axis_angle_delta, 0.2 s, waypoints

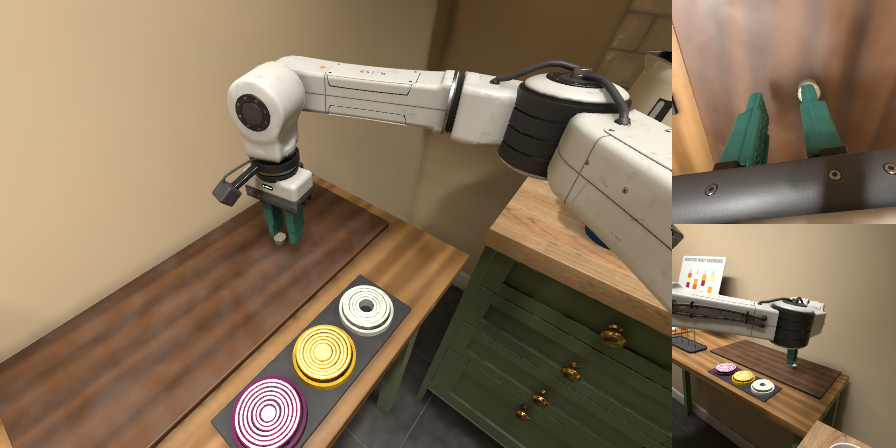R 875 -42 62, -1 0 -100, 93 37 -1, 31. Base. Camera 507 143 460, 56 -45 -69, -63 -78 0

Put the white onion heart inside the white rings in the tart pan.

position: 2.0 0.2 -0.5; rotation: -0.38 -0.92 0.13 0.4
base: 0.0 0.0 0.0
